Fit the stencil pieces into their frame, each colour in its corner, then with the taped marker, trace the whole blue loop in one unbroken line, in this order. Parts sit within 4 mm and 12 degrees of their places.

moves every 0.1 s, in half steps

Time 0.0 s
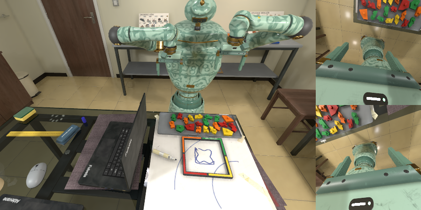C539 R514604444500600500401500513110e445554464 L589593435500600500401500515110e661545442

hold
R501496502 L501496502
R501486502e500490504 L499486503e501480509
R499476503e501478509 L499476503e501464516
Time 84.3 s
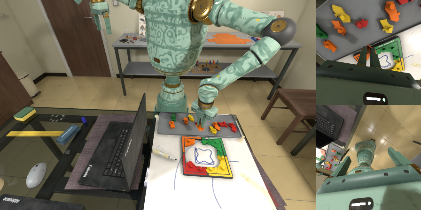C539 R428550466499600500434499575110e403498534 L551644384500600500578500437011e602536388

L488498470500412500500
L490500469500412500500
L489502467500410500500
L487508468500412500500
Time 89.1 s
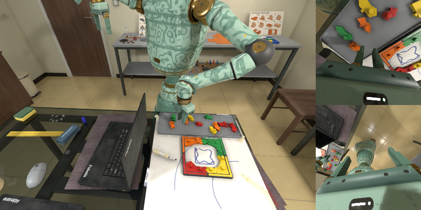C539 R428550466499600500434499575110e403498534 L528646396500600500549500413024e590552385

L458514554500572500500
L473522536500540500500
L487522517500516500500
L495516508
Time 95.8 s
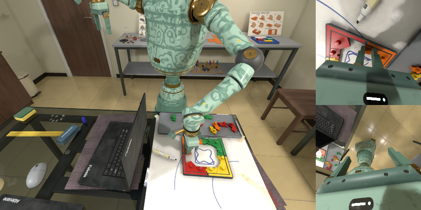C539 R428550466499600500434499575110e403498534 L533658357500600500491500600019e583559384

hold
L500488500
L501470502
L515452512500512500505
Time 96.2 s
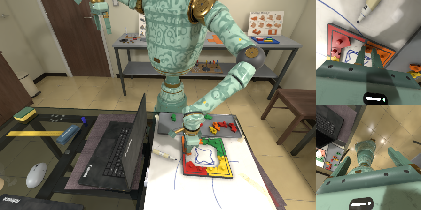C539 R428550466499600500434499575110e403498534 L533655357500600500491500600019e584557384

L538440531500534500500
L563448553500556500500
L584474571502572499500
L593496579502584499500
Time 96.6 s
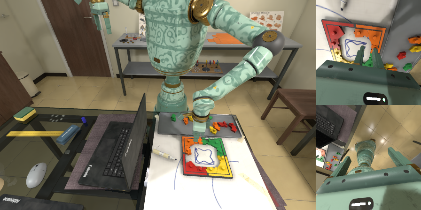C539 R428550466500600500434499575110e403498534 L545645367500600499527500596024e597543386

L593502579500590500500
L592500577500592500500
L592500577502590499500
L593500579501590497500
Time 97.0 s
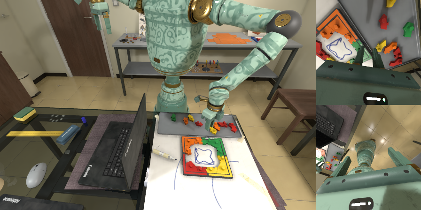C539 R428550466500600500434499575110e403498534 L564645384500600500581500559024e605530389

L594500580501588497500
L593502579500580500500
L591506575500570500500
L570514560502550499500
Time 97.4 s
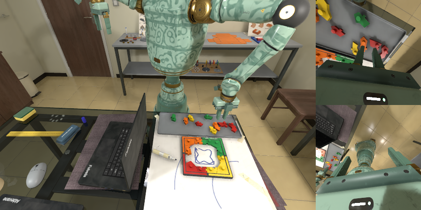C539 R428550466500600500434499575110e403498534 L584646401500600499600500502024e607523391

L540522534502526499500
L518524515500508500500
L506516506
L501506502
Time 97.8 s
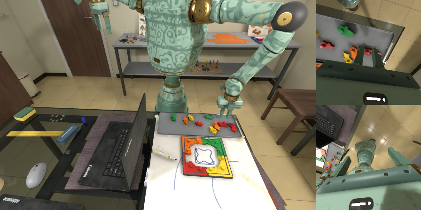C539 R428550466499600500434499575110e403498534 L590650406500600500600500491024e607526391

hold
hold
hold
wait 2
L499508484
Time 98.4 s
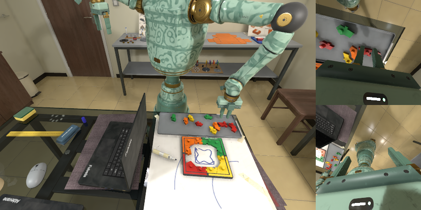C539 R428550466499600500434499575110e403498534 L590650405500600500600500491024e607527391

L498518471
L498524473
L499524484
L499518494
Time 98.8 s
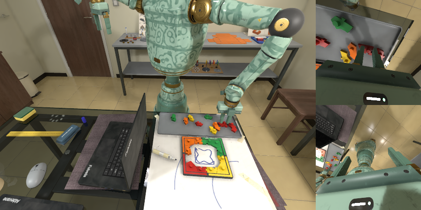C539 R428550466499600500434499575110e403498534 L590656401500600500600500491024e607530391

L501510497500502500483
L500506500
hold
hold
L500498500
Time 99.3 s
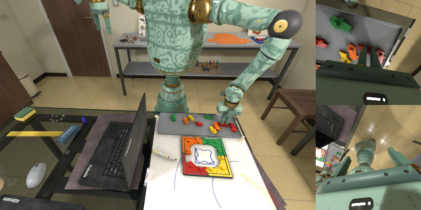C539 R428550466499600500434499575110e403498534 L590656400500600500600500490010e606532391

L500480500
L496458498500496500500
L476442480500482500500
L448438457500464500500
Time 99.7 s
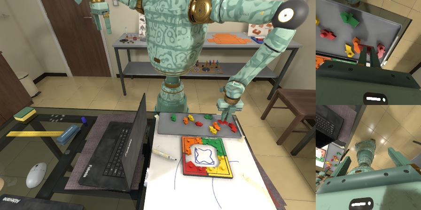C539 R428550466499600500434499575110e403498534 L586647397500600500600500499010e607525391

L422458435500446500500
L407484419500432500500
L400498414501422502500
L397498413499416503500
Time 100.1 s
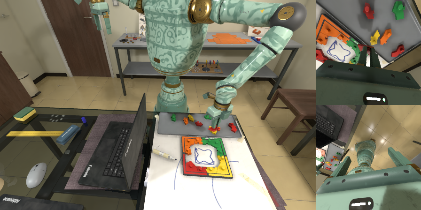C539 R428550466499600500434499575110e403498534 L566644380500600500587500549010e605526390

L398498415499412503500
L400498414500412500500
L400498414500416500500e450576479
L401502416500424500500
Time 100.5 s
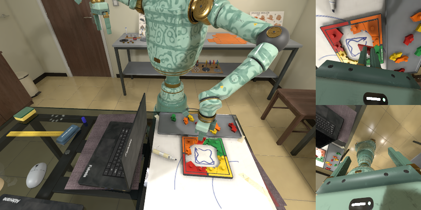C539 R428550466499600500434499575110e403498534 L545644361500600501541499591010e598542386

L406518420498434501500
L424536434497446499500
L454544460497468499500
L484542486497488499500
